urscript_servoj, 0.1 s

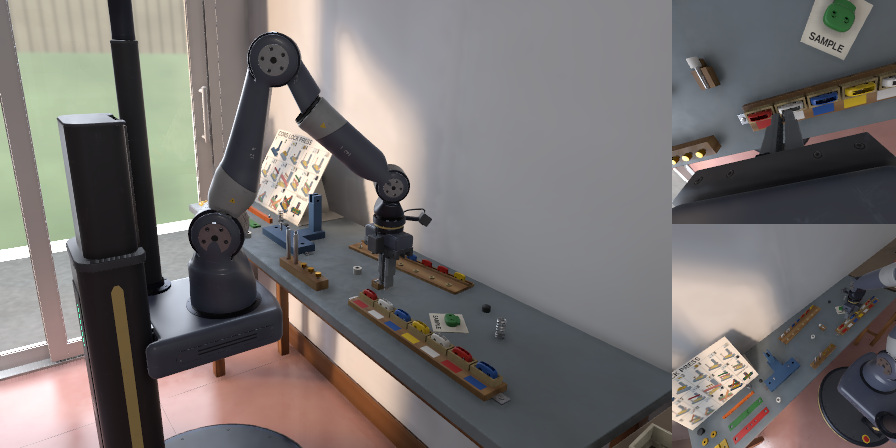R joints 31 25 106 1 49 -32, 371 -183 86, 1 1 -100, 1 -100 -1, 6. Torso joints 413. Base. Camera -295 -988 570, 52 79 -32, 84 -55 2
servoj([0.5395, 0.4312, 1.8499, 0.0152, 0.8582, -0.5644])
rq_move(240)
set_torso([0.413])
set_base([0.000, 0.000, 0.0000])

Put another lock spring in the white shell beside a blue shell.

servoj([0.5669, 0.4514, 1.8584, 0.0036, 0.8278, -0.5748])
rq_move(238)
set_base([0.000, 0.000, -0.0002])
